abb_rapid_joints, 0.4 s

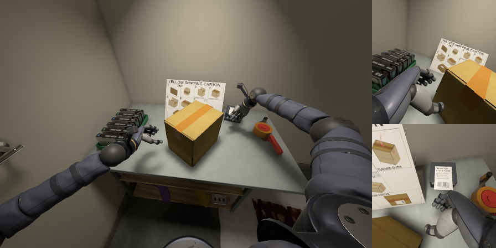R joints 75 64 -80 62 -90 59 -113, 628 -492 906, 14 61 -78, 50 -72 -48, 50, tips 15 14 124, 21 79 125, 4 79 125, -12 79 121, -28 81 109. L joints 56 36 -72 112 21 -44 110, 560 -34 964, 14 -80 -59, -99 -11 -9, 60, tips 15 -10 124, 21 -84 125, 4 -85 125, -13 -85 122, -27 -87 109. Torso joints 679. Base. Head -19 41. Camera 130 -28 1398, 71 -24 -66, -33 -95 0
T_ROB_R: MoveAbsJ [74.8,63.6,-80.3,62.4,-89.7,59.3,-112.6], vmax, fine, tool0;
T_ROB_R: g_MoveTo 50.0;
T_ROB_R: Set_thumb [14.7,14.3,124.1];
T_ROB_R: Set_index [20.6,79.1,125.0];
T_ROB_R: Set_middle [4.1,79.4,125.0];
T_ROB_R: Set_ring [-12.4,79.3,121.3];
T_ROB_R: Set_little [-27.9,81.3,108.8];
T_ROB_L: MoveAbsJ [56.2,35.8,-71.9,111.6,20.9,-43.7,110.5], vmax, fine, tool0;
T_ROB_L: g_MoveTo 59.7;
T_ROB_L: Set_thumb [14.8,-9.7,124.1];
T_ROB_L: Set_index [21.0,-84.0,125.2];
T_ROB_L: Set_middle [4.1,-84.7,125.1];
T_ROB_L: Set_ring [-12.6,-84.9,121.8];
T_ROB_L: Set_little [-27.5,-86.6,109.2];
Set_torso [678.7];
Set_base [0.0,0.0,0.0];
Set_head [-19.0,41.4];

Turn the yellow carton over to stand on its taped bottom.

T_ROB_R: MoveAbsJ [74.5,53.1,-75.9,49.7,-80.2,61.1,-126.9], vmax, fine, tool0;
T_ROB_R: g_MoveTo 50.1;
T_ROB_R: Set_thumb [14.8,14.5,124.1];
T_ROB_R: Set_index [20.5,78.8,125.0];
T_ROB_R: Set_middle [4.2,78.9,125.0];
T_ROB_R: Set_ring [-12.4,79.4,121.3];
T_ROB_R: Set_little [-27.9,81.4,108.8];
T_ROB_L: MoveAbsJ [29.8,24.7,-59.2,115.5,-12.0,-48.1,138.3], vmax, fine, tool0;
T_ROB_L: Set_thumb [15.0,-9.3,124.1];
T_ROB_L: Set_index [20.7,-84.0,125.2];
T_ROB_L: Set_middle [4.1,-85.1,125.0];
T_ROB_L: Set_ring [-12.6,-85.5,121.7];
Set_torso [677.7];
